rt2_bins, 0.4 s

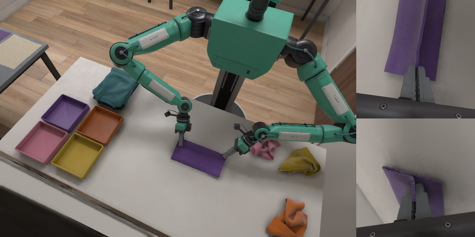R 541 -113 21, 63 23 -74, -76 1 -65, 3. L 518 121 44, 57 -48 -67, -76 0 -65, 3. Base. Camera 972 13 1049, -47 -17 -86, -40 92 4

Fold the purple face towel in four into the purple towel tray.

0 128 128 129 128 128 128 213 126 127 120 128 129 128 213 128 128 128
